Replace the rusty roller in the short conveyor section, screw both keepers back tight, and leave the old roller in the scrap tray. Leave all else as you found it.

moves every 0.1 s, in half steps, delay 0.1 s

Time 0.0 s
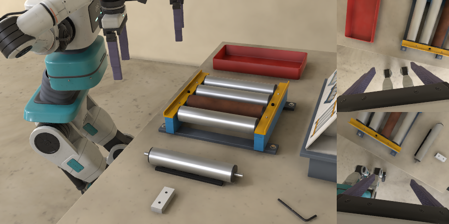C530 R459628544500600500492500400128e402582499 L504634625500600500492500400128e487592693

hold
B500500497
B498500491
B497500482
B495500472
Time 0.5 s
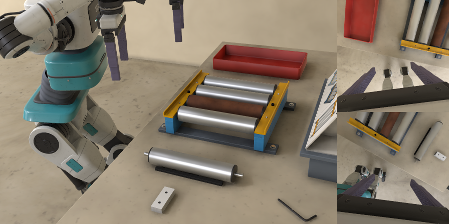C530 R457628543500600500490500400128e400582499 L503634623500600500490500400128e487592692

L500500498 B494500463
R498500498 B493500455
B491501447
B490501440
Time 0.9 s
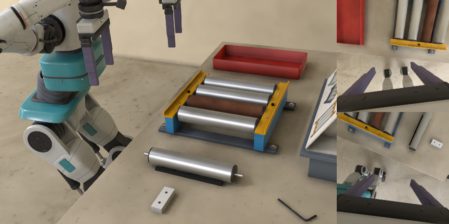C530 R442628536500600500479500402128e383582500 L499634610500600500478500402128e491592682

B489501434
L500500498 B489500429
B488501425
R498500500 B487501422
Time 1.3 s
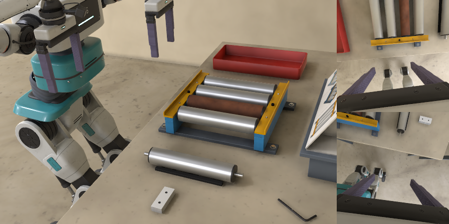C530 R417628529500600500459500409128e352582505 L487634589500600500459500409128e494592663

B486501420
B487501420
B487501420
B487501421
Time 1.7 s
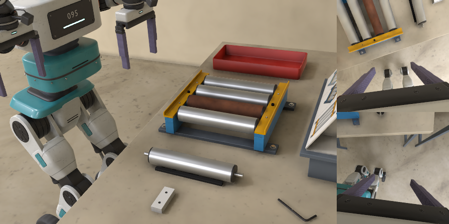C530 R385628528500600500438500421128e317583520 L468634569500600500438500422128e492592639

B487501423
B488501427
B489501431
B490500437
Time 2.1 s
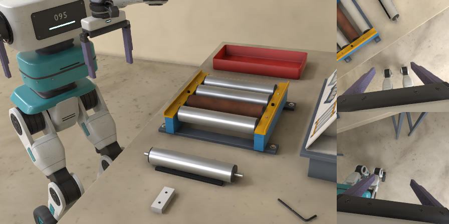C530 R355628534500600500422500438128e287583543 L446634555500600500422500438128e486592617

B491500443
B492500450
R502500500 B493501458
L502500502 B494500467
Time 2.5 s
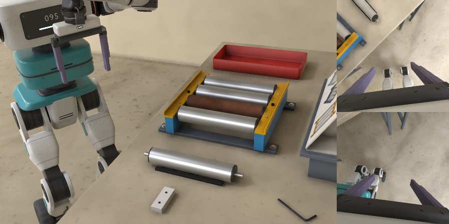C530 R336628542500600500412500452128e269583563 L428634548500600500412500452128e477592602

B496500476
B498500485
R502500498 L502500500
B506500499
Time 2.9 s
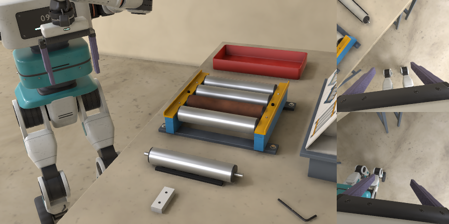C530 R329628546500600500409500458128e262582574 L421634547500600500409500458128e473592596

B516500500
B527500500
B538500500
B547500499
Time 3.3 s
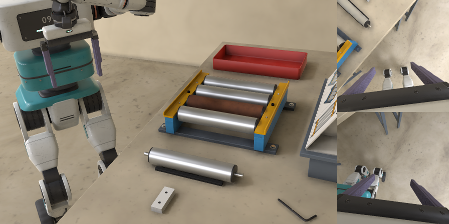C530 R331628541500600500409500457128e265582568 L424634541500600500409500457128e476592590

B555500499
B560500499
B564500499
B565500499
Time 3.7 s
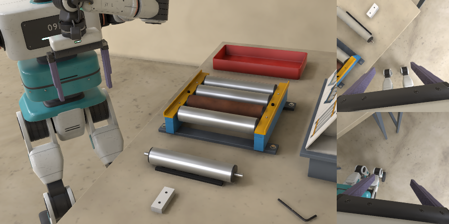C530 R341628520500600500409500458128e274582548 L434634520500600500409500458128e486592569

B565500499
B562500499
B558500499
B551500500
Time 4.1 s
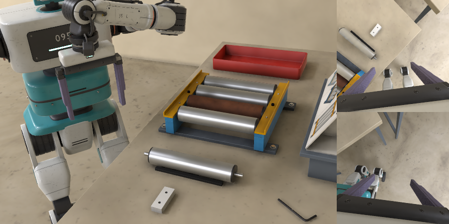C530 R353628494500600500409500458128e286582522 L446634494500600500409500458128e497592543

B543500500
B534500500
B524500499
B512500500
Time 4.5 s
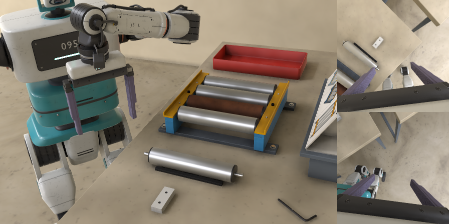C530 R362628475500600500409500458128e295582504 L455634475500600500409500458128e506592525

hold
hold
hold
hold
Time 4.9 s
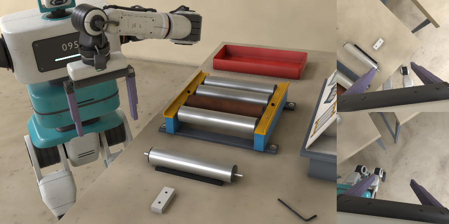C530 R362628474500600500409500458128e296582502 L455634474500600500409500458128e507592522

hold
hold
hold
B501500506
B503500516
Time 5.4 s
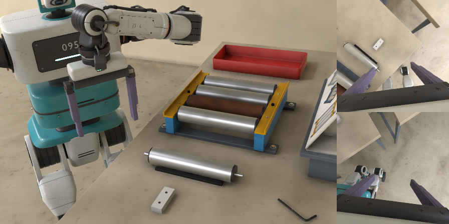C530 R362628474500600500409500458128e296582502 L455634474500600500409500458128e507592522

B506500527
B508500538
R502500498 L502500500 B510501548
R502500500 L502500502 B512501556
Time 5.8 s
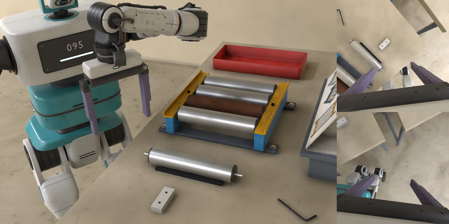C530 R373628467500600500414500450128e303582491 L466634476500600500414500450128e511592528

B513501564
R502500500 B514501570
B515501574
B516501576
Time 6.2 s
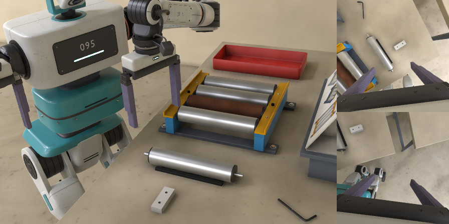C530 R398628457500600500425500433128e323581468 L487634485500600500425500433128e521592544

B516501578
B516501578
B515501575
B514501571
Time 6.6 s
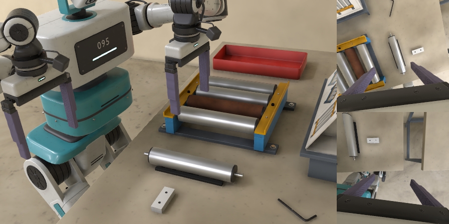C530 R430628452500600500443500418128e354581445 L510634500500600500443500418128e529592565

B513501565
B512501558
B511500550
B509500541
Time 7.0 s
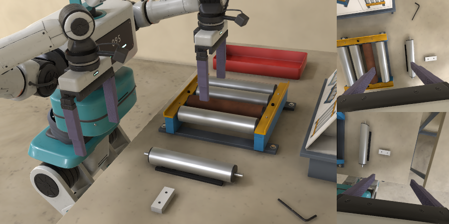C530 R456628454500600500460500408128e384581431 L525634515500600500460500408128e531592584

B506500530
R498500500 B504500519
L498500498 B502500509
R498500498
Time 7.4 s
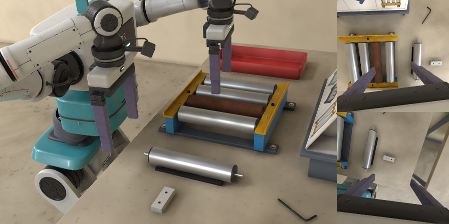C530 R466628456500600500467500406128e400581427 L530634523500600500467500406128e531592593

R498500498 L500500498
hold
hold
hold
hold
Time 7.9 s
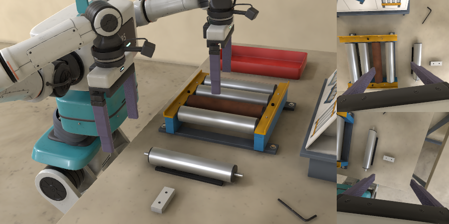C530 R466628455500600500468500405128e400582427 L530634522500600500468500405128e531592593

R500500498500504500500
R502500496502510498500
R503500492504516498500
R505502489506522497500
R506502485508530497500e490516497
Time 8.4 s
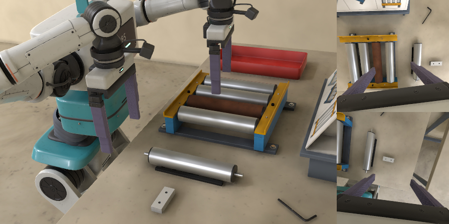C530 R466628454501600501461502408128e399583426 L530634522500600500468500405128e531592593

R506502483508538495500e486518498
R508504481510542495500e487526495
R510508479514548497500e491534493
R512510477516554498500e491536493
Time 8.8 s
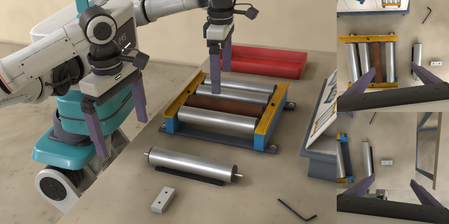C530 R468629451506600507438509422128e397588425 L530634523500600500468500405128e531592593

R514512476516558498500e491534495
R516514476518560500500e495542492
R518518478521564504500e501544492
R522522480523566506500e503548492
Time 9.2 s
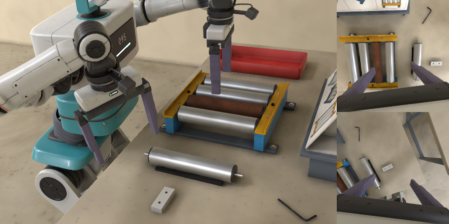C530 R471631446512598517411518457128e395597424 L530634523500600500468500405128e531592593

R526524481525568507500e513550491
R531526485527568511500e517550494
R535530490528568515500e525548493 Le500502500
R540532496526568519500e533546490
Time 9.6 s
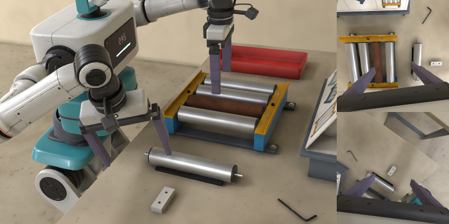C530 R475636442517595526401517503128e398608422 L530634523500600500468500405128e531592593

R544532499526566521500e542544494
R549532505525564524500e546540495
R551532511523562528500e552532496
R556528516521562530500e558526498
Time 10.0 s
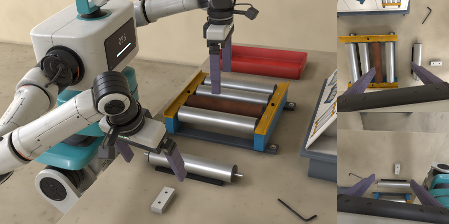C530 R486644441519591538418493558128e407618421 L530634522500600500468500405128e531592593

R558526520518560532500e560520500
R557524522514558533500e564510501
R557522524508556533500e563504503
R557518526504554534500e565496505
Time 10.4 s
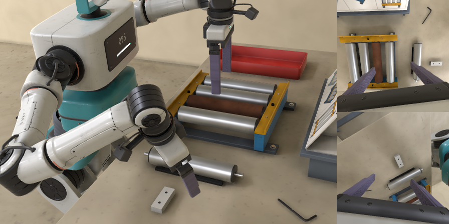C530 R497649445516589543451470582128e421622420 L530634522500600500468500405128e531592593

R555514524501552532500e569492509
R553510523497552530500e568486511
R550506521491552529500e562476512
R546502517487550528500e560470514
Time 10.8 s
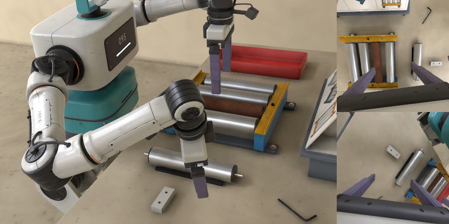C530 R510653451508592539502460592128e436621422 L530634522500600500468500405128e531592593

R543498511486548524500e552468515
R539496508484548520500e546466515
R537494504482546516500e542464516
R532490503481542512500e540466516
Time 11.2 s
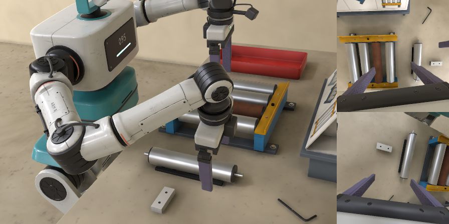C530 R520653453502596528542474587128e448614425 L530634522500600500468500405128e531592593

R530488499481540510500e534468518
R526488495483538508500e526466515
R523488493482534504500e522468514
R519486492484528502500e522474514
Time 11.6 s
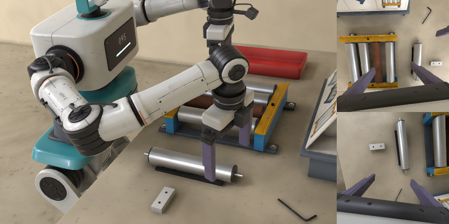C530 R526651453500599514569490572128e456606429 L530634522500600500468500405128e531592593

R515488494486524501500e515474512
R511490493488520501500e513480511
R510490495492516501500e511486509
R508494497494510501500e503486506
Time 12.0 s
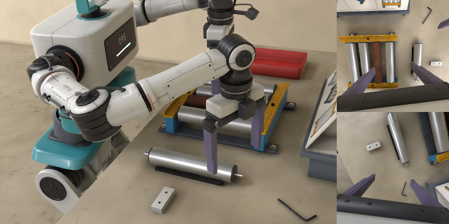C530 R530648451500600503582499558128e460601432 L530634523500600500468500405128e531592593

R504496498e502490504
R502498500500502498500
R500500500
R498502500500500500500
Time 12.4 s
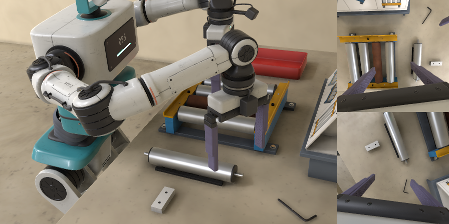C530 R531647451500600500584500554128e461599433 L530634523500600500468500405128e531592593

R500500500
R502500500 L500500504498500500500
R510504499 L501498514494500503500e503488530
R522508500500500500460 L503494532488500503460e507482562
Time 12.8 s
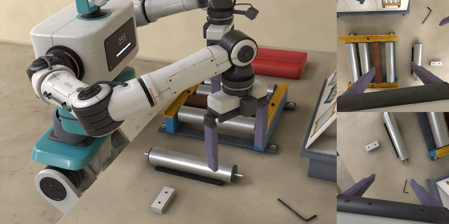C530 R531647451500600500585500553128e461599433 L530634523500600499468499405128e531592594

R540514500500500500460 L506488558481500506460e507484606
R556518498500500500460 L507486580473500511460e505506636
R566524497 L508482594467500512460
R570528497498500498460 L509480600465500512460
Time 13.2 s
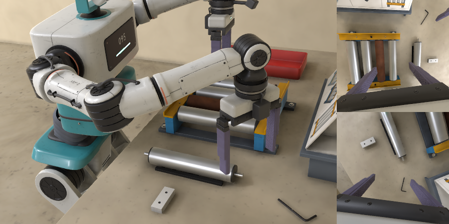C530 R539650450499600501584500554127e467599437 L532632534495599485468485407105e533590615

R566534497498500498460 L507478602465500514460
R558542496498500498460 L507478602463500514460
R546552495500500498462 L509478602463500514460
R536552496 L509478602465502514460
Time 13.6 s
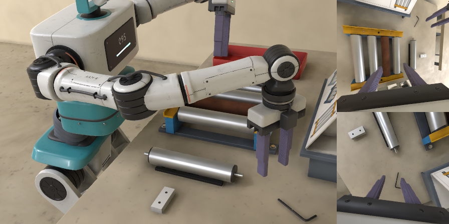C530 R553657450499600500584501554047e479601449 L534627556487590459471457415065e525602648

R524542497 L508476598467502514469
R514528499 L509478588471500511500
R508514499 L507484566479500508500
L504490542487500505500
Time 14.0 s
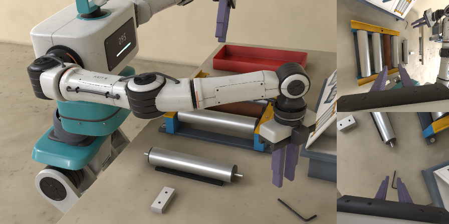C530 R558666449499600501584500554028e484605455 L535623575480577440475436427038e508609670

L502496520
hold
hold
hold
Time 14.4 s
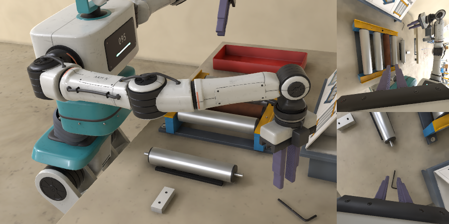C530 R559667449500600500584500554028e484605456 L536621583477571433477429433016e504609673

hold
R500506500
R500514502
R502526504500502500500
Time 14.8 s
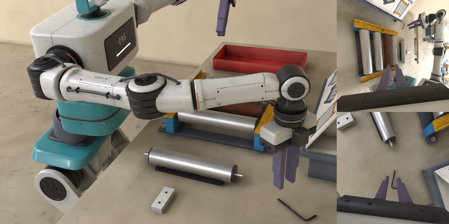C530 R559668449500600500584500554028e484606455 L536621583477571433477430433016e504609673

R505538506500504500500
R505546506500506500500
R504548504
R502546504500502500500
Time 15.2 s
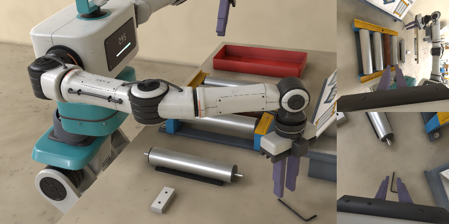C530 R560676450500600500586500551028e485609456 L536621583477571433477430433016e504609673

R502540502
R500532502
R500522500
R500514500
